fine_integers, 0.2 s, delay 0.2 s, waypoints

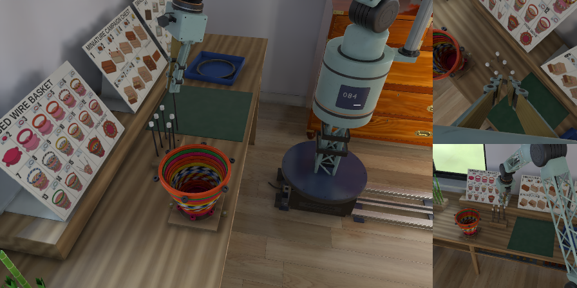R 606 -670 286, 17 -20 -97, -76 -65 0, 13. Base. Camera 1506 -341 859, -74 -15 -66, -20 98 0
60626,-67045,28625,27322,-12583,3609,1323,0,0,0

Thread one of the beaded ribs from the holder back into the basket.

61487,-67234,38049,27377,-12614,3551,28,-3,15,4
